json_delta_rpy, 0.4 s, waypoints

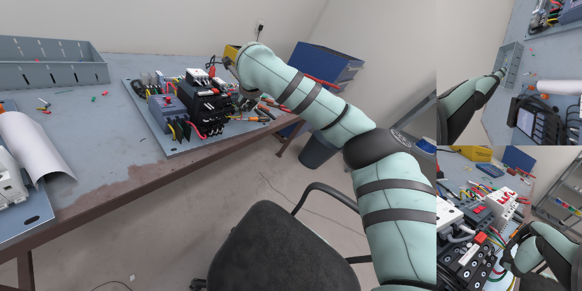R 716 -362 64, 27 11 -96, 17 -98 -7, 0, tips 15 33 90, 16 44 91, 6 38 52. L 676 209 233, -5 27 -96, -98 15 9, 24, tips 47 -87 63, 22 -121 81, 4 -127 89. Base. Head -28 15. Camera 347 -44 315, 61 -45 -65, -41 -88 24

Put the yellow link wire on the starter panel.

{"right": {"position": {"x": 7.1, "y": 1.1, "z": 0.0}, "rotation": {"roll": 3.4, "pitch": 0.7, "yaw": 0.0}, "thumb": {"thumb_x": 1.2, "thumb_y": 9.4, "thumb_z": -6.4}, "index": {"index_x": 2.1, "index_y": -8.8, "index_z": -5.8}, "middle": {"middle_x": 0.0, "middle_y": 0.0, "middle_z": -0.1}}, "left": {"position": {"x": 0.5, "y": 0.6, "z": -0.7}, "rotation": {"roll": -0.6, "pitch": 0.0, "yaw": -0.3}, "grip": 0.31, "thumb": {"thumb_x": 0.5, "thumb_y": -0.1, "thumb_z": -0.1}, "index": {"index_x": -0.1, "index_y": 0.1, "index_z": -0.4}, "middle": {"middle_x": 0.0, "middle_y": -2.5, "middle_z": -3.7}}, "base": {"forward": 0.0, "left": 0.1, "turn_left": 0.0}, "head": {"pan": 0.0, "tilt": 0.2}}
